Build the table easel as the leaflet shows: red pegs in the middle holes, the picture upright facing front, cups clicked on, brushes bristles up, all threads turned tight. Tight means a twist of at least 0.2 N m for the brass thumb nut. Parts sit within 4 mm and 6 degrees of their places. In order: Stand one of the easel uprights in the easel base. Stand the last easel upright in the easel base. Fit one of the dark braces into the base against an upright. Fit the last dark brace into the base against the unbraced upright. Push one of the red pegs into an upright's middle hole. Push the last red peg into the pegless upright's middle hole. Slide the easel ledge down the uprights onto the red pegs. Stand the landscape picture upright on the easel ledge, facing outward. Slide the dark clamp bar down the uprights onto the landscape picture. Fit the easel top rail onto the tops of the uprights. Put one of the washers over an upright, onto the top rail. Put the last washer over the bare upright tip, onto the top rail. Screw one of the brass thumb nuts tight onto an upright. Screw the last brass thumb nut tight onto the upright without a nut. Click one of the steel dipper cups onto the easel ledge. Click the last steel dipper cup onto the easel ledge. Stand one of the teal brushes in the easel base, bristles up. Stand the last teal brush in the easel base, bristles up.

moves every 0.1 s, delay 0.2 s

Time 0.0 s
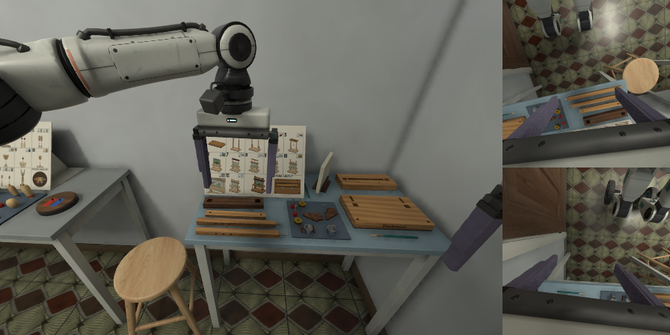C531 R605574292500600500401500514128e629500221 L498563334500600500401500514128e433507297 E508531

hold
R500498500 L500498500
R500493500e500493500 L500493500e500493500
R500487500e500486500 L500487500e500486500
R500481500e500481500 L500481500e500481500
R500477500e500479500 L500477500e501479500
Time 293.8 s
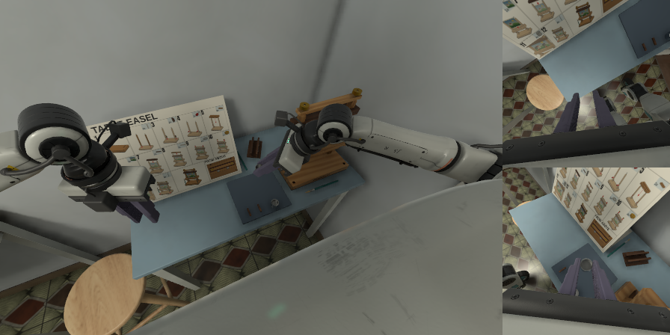C553 R513614336449583523541500591026e616565293 L443606293500600500600500500030e388547243 E477553

R536492522500519499500e510504483
R537492520500518499500e509502484
R537492518500517500500e509501484
R536493516501517500500e508500486
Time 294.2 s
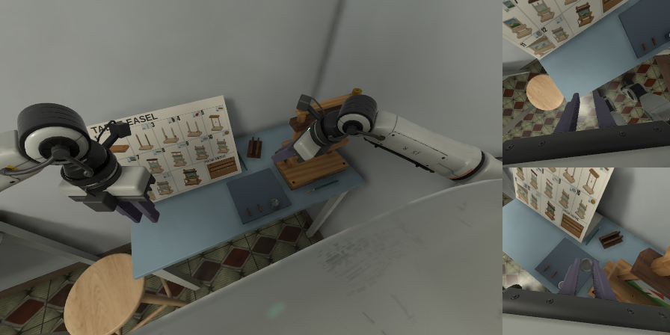C553 R528610346457583536565501576026e620567285 L443606293500600500600500500030e388547243 E477553

R534493514501516499500e507500488
R532493511500514499500e506499489
R530493509500512500500e505499489
R527494508500511499500e504499492
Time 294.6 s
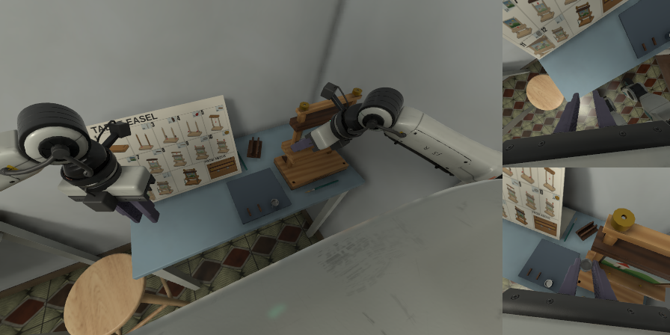C553 R542607352466583545580500560026e624567278 L443606293500600500600500500030e388547243 E477553

R523494506500510499500e503499494
R519495505500508500500
R515496503500506500500
R511497502500505499500
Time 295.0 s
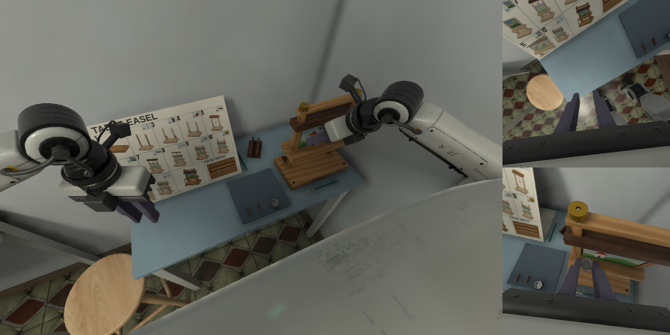C553 R555604356475583550590500544026e626567274 L443607293500600500600500500030e388547243 E477553

R507498501
R503499501500501500500
hold
hold
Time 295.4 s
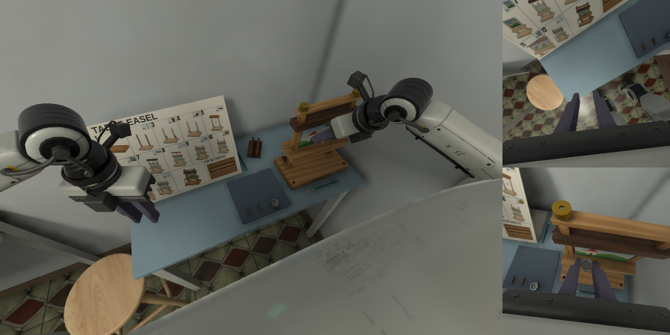C553 R560603357479583552592500538026e627566272 L443607293500600500600500500030e388547243 E477553

R498511503
R497521506
R497523508
R497521507
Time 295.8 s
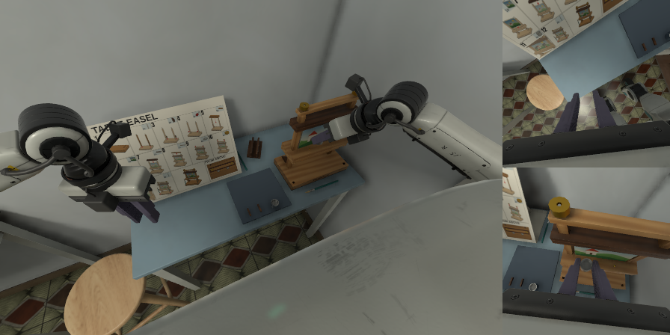C553 R559606358479583551592500538026e627567273 L443607293500600500600500500030e388547243 E477553

R498513504
hold
R500500500
hold
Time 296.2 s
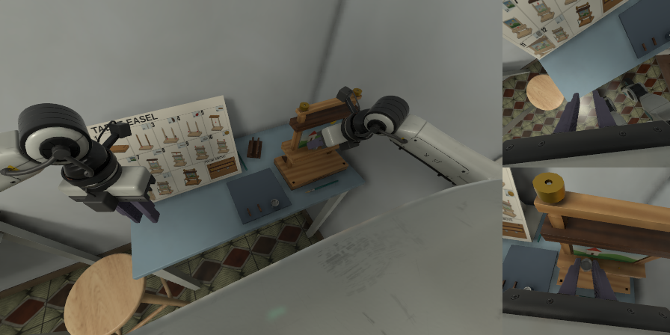C553 R558614360479583552592500538026e625570273 L443607293500600500600500500030e388547243 E477553

R500501501
R498506505
R496511510
R496512507
R499509502
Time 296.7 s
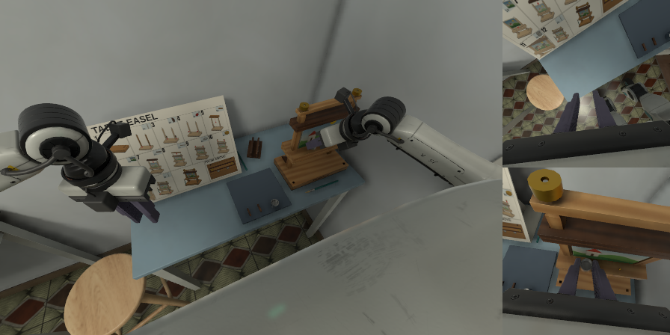C553 R558616362479583552592500538026e624571273 L443606293500600500600500500030e388547243 E477553

R501507500
R500507500
hold
hold
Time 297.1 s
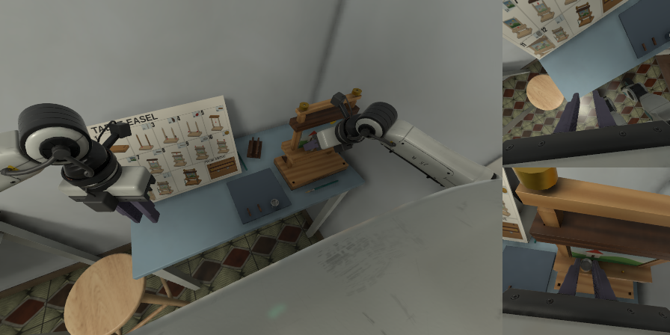C553 R557619364478583552592500538026e622573274 L443606293500600500600500500030e388547243 E477553

R500502499
R500498500
hold
hold
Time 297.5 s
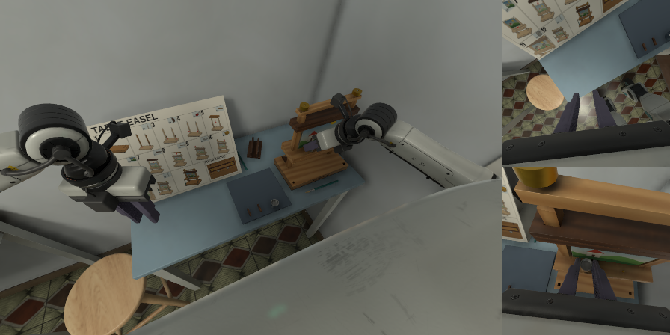C553 R557619363479583552592500538026e622573273 L443607293500600500600500500030e388547243 E477553

R500503500
R500507500
R500506500
R500506500
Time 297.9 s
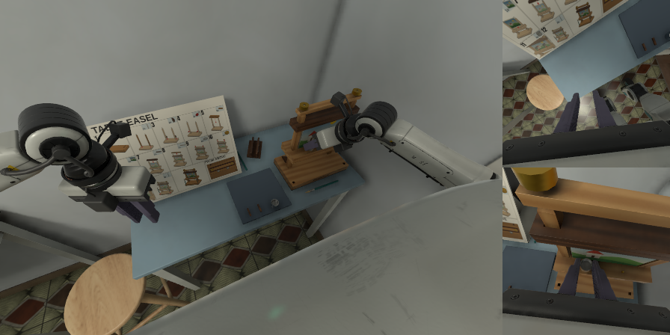C553 R557619364478583552592500538026e622573274 L443606293500600500600500500030e388547243 E477553

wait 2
R500502500
R500499500
R500498500
R500498499
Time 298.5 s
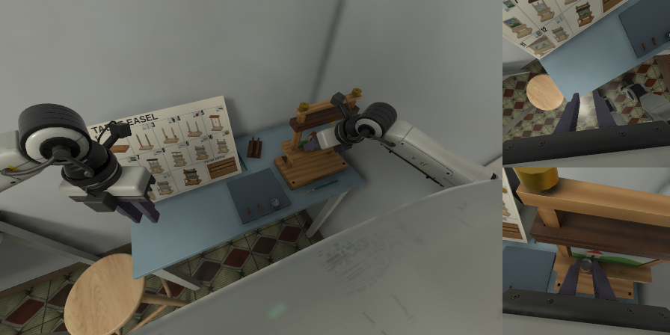C553 R557619364479583552592500538026e622573274 L443607293500600500600500500030e388547243 E477553

R500502498
R501507499
R501506500
hold
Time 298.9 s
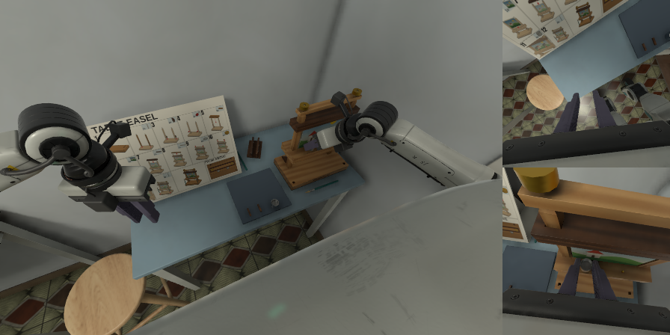C553 R557618363479583552592500538026e622573274 L443606293500600500600500500030e388547243 E477553

hold
R500506500
R500510500
R500513499
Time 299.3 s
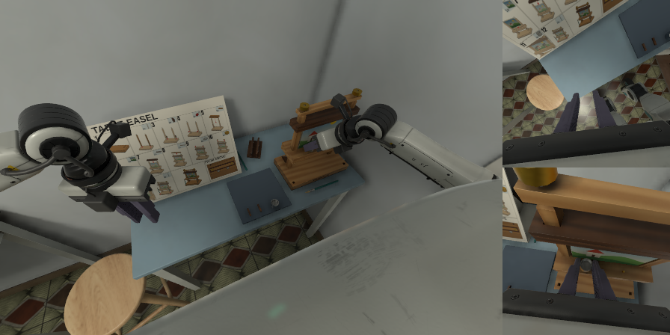C553 R557619363478582552592500538026e622573273 L443607293500600500600500500030e388547243 E477553

R501515499
R501511499
R501506499
R500501500
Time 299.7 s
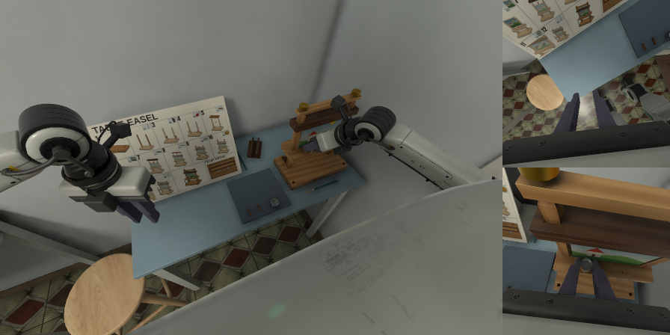C553 R557620364478582553592500538026e622574273 L443607293500600500600500500030e388547244 E477553

R500497500
hold
R500497500
hold
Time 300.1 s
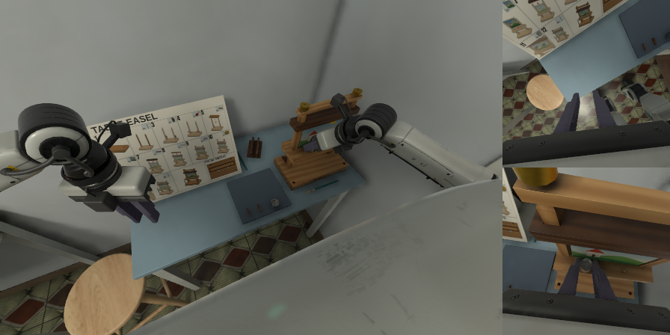C553 R557619363479583552592500538026e622573273 L443606293500600500600500500030e388547243 E477553

hold
R500499499
R500500499500500500513
R500501500
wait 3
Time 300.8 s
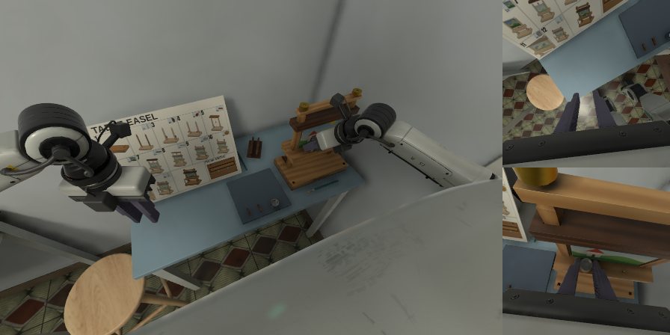C553 R557620363479583552592500538027e622573274 L443606293500600500600500500030e388547243 E477553

hold
R503489493
R505479485500499500500
R502478481500494499500
R495484479499488499500
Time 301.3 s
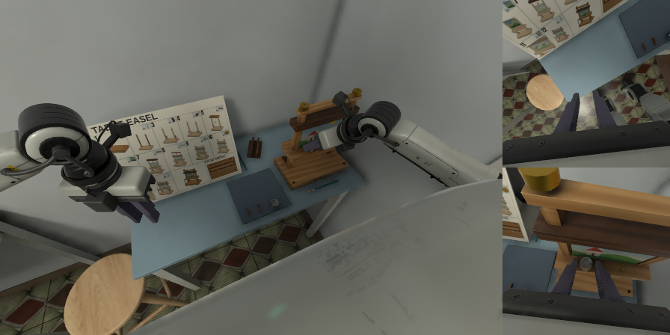C553 R558618362479583552592500538039e623572273 L443607293500600500600500500030e388547243 E477553

R483497474498484498500
R472511468498483498500
R467521466499484499500
R466526467499485500500
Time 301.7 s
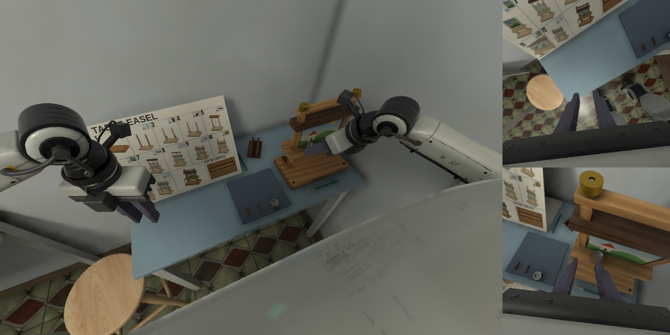C553 R553612350471584546583498555039e628566270 L443607293500600500600500500030e388547243 E477553

R466529468499485501500
R466530469500485501500
R468533471500485502500
R471535473500485502500
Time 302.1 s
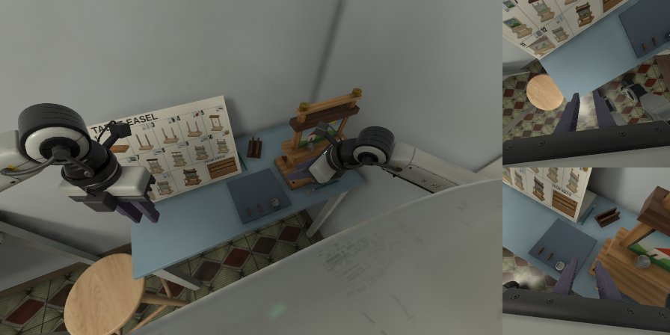C553 R538624336462585537568499573039e626570269 L443607293500600500600500500030e388547243 E477553

R478534479501485502500
R486530486501487502500
R494518493500493502500
R498505498500498501500
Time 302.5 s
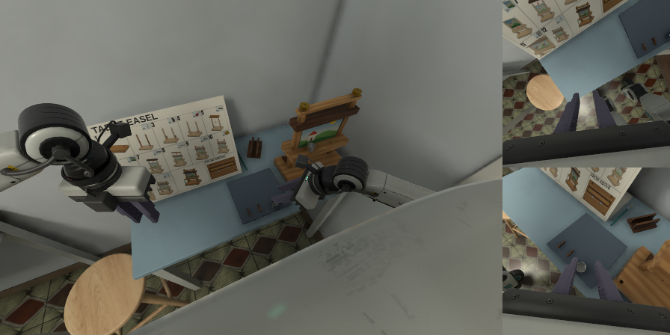C553 R526639325452583528550499587039e622578266 L443606293500600500600500500030e388547243 E477553

hold
hold
R500509500499500500500
R500518500
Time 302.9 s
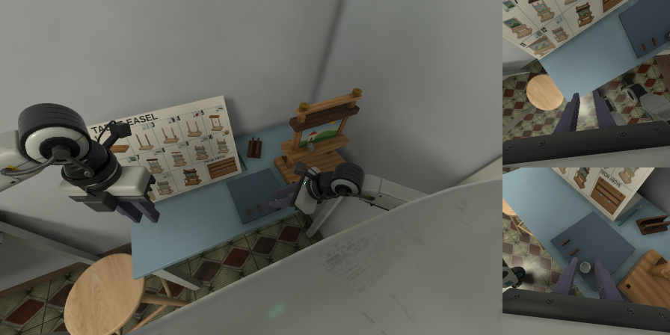C553 R525642324450583526546500589039e622578266 L443607293500600500600500500030e388547243 E477553

R500521500
R500518500
R500510500
hold
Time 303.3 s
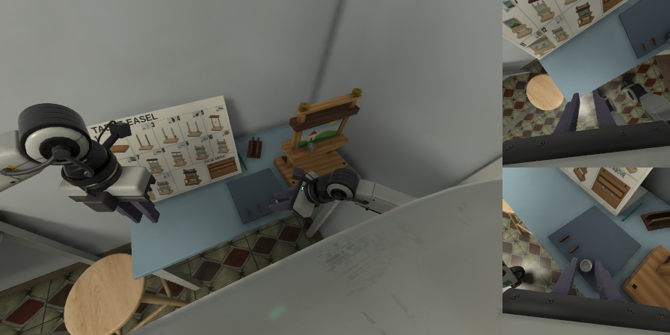C553 R525649324450583525546501589039e620581265 L443607293500600500600500500030e388547243 E477553

hold
R500500500500500500461
hold
hold
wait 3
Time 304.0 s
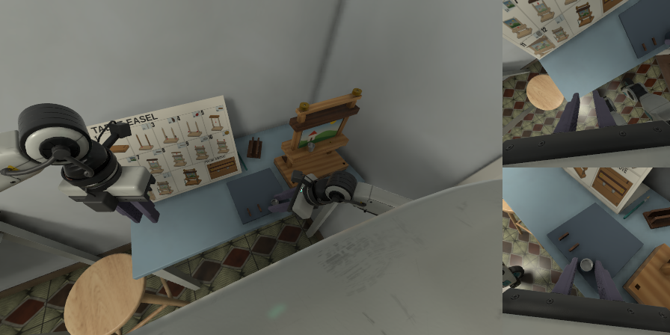C553 R525651324450583525546500589029e619582264 L443607293500600500600500500030e388547243 E477553

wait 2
R500487500
R499473501500501500500
R495464504500506499500
R491459508500513500500
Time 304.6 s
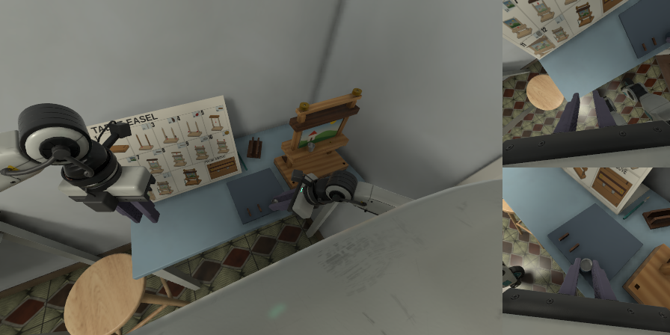C553 R525650324450583525546500589026e620581264 L443607293500600500600500500030e388547243 E477553

R495457516500517500500
R505458524500517500500
R519465529500515500500
R531472532500513500500
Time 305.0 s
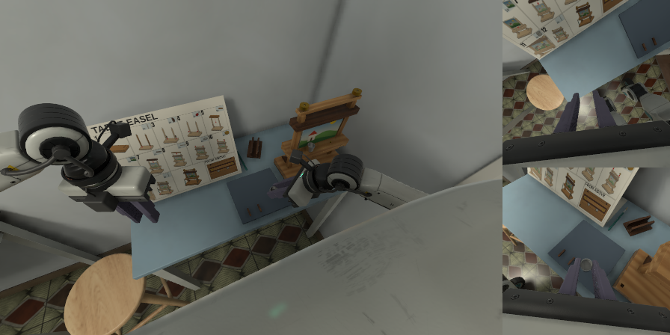C553 R523631328456583534561500580026e617583267 L443607293500600500600500500030e388547243 E477553

R538478532500511500500
R541483531500509500500
R543486530501508500500
R545488529501508499500
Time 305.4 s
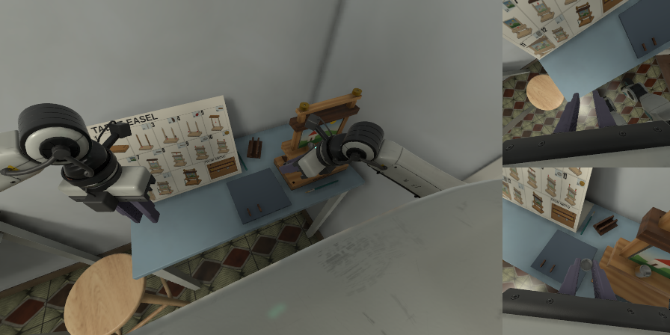C553 R535618342463583542576501565026e620578271 L443607293500600500600500500030e388547243 E477553

R546490529500508499500
R546492529500508500500
R546496528500509500500
R546499527501509499500
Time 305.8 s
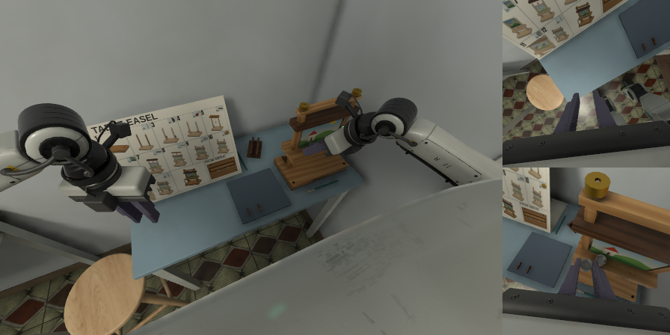C553 R555612355469583546583500556026e626570269 L443607293500600500600500500030e388547243 E477553

R540505524501510499500
R530509519500510499500
R516507511500507499500
hold
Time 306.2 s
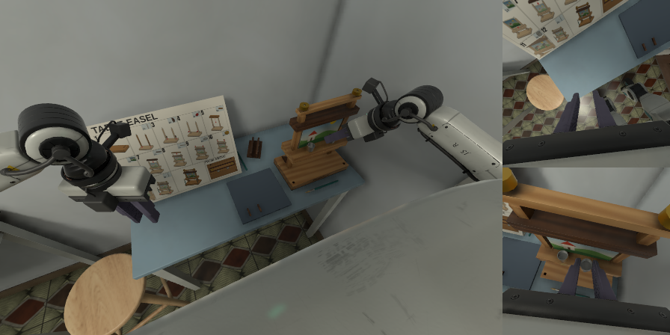C553 R575612366475583550590501544026e628568268 L443607293500600500600500500030e388547243 E477553

hold
hold
hold
R500500500
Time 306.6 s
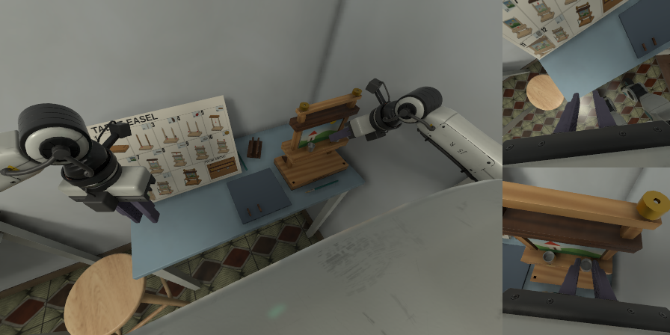C553 R579614369479583552592500538026e627569268 L443607293500600500600500500030e388547243 E477553

R499503503
R497509508
R496512509501500501500
R498510505
R500508501
